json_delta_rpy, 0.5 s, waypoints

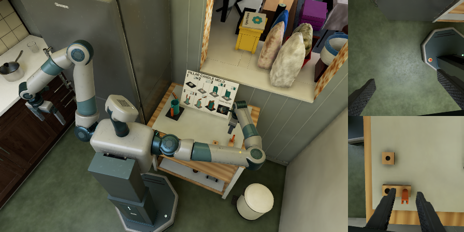R 422 -587 170, 0 2 -100, 96 -29 -1, 42. L 98 477 423, 1 0 -100, 0 -100 0, 128. Base. Camera -444 -397 1445, 57 14 -81, 22 -98 -2

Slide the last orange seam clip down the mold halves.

{"right": {"position": {"x": -9.6, "y": -32.2, "z": -24.5}, "rotation": {"roll": -0.6, "pitch": 0.0, "yaw": 6.3}}, "left": {"position": {"x": 0.3, "y": 0.0, "z": 0.0}, "rotation": {"roll": -0.1, "pitch": 0.0, "yaw": 0.0}}, "base": {"forward": 0.0, "left": 0.1, "turn_left": 0.0}}
